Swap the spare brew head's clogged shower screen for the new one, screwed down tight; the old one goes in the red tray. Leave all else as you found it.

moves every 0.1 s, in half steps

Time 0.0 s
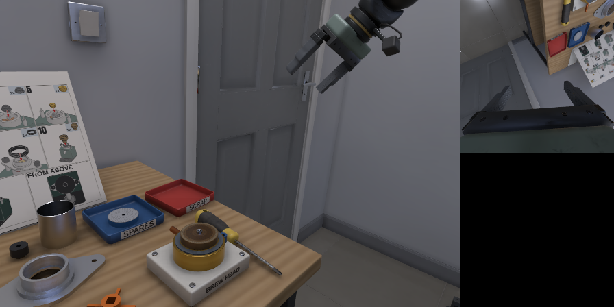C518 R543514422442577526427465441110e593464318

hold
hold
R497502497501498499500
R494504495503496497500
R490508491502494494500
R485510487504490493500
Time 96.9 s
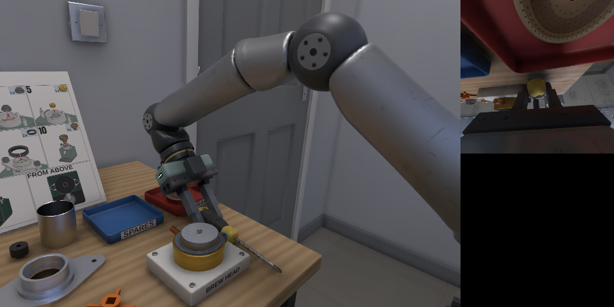C518 R497579380549571449572500569032e534500360

R500504500
hold
hold
R500500500500500500514
hold
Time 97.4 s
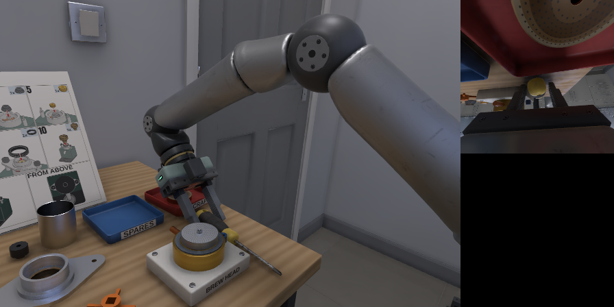C518 R497580380549571449572500569046e534500360

hold
hold
R499488501503500503500
R496464504510500509500
R493448507518500516540
R492444509524500524540
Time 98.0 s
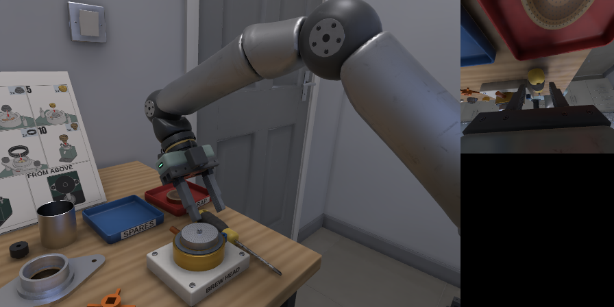C518 R496573381544578454572500569064e538494357

R492448509532500533536
R491450508539502543500
R489454509543502548500
R489452509544502550500
R489450509544502550500
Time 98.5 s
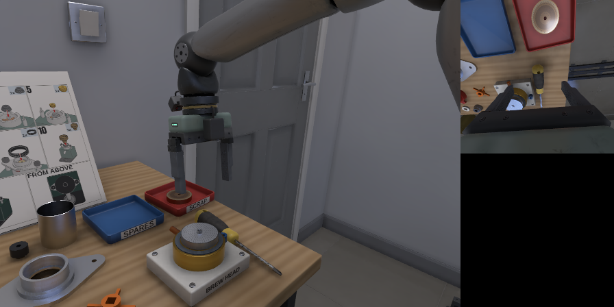C518 R494559384506599488572504569100e560474340

R489448509544502550500
R489452509541502544500
R492460506533500535500
R493474505520500523500
R497490503509500511500
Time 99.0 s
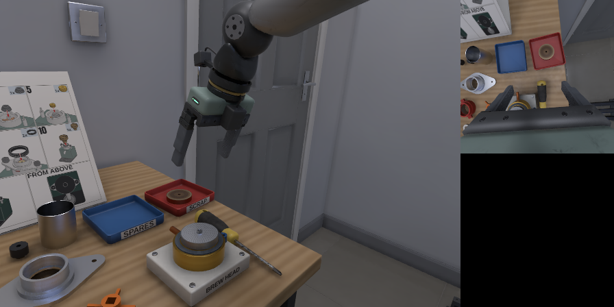C518 R492548385470593520571508570100e580465325

hold
hold
R500500500
hold
hold
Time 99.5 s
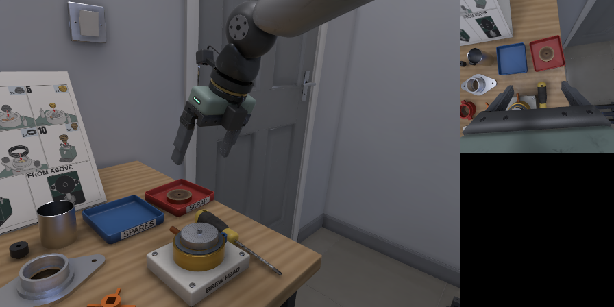C518 R491548385469593521571508570100e581465324

hold
hold
hold
